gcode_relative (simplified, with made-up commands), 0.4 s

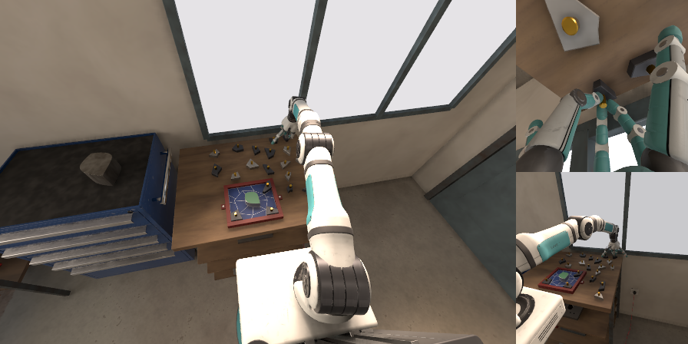R 861 -138 38, 26 0 -97, 96 15 25, 7, tips 0 -11 146, 107 -35 134, 7 10 147, -6 9 147, -107 -35 134. Base. Camera 19 174 804, 61 -10 -79, -16 -99 0

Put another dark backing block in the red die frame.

G91 G1 X-3.8 Y1.9 Z24.2 A0.0 B0.3 C-1.1 S0.0
M100 (thumb) 0.0 -4.6 2.4
M100 (index) -5.2 1.9 4.4
M100 (middle) 2.5 2.4 2.7
M100 (ring) -2.5 3.1 2.4
M100 (little) 7.1 2.3 5.1
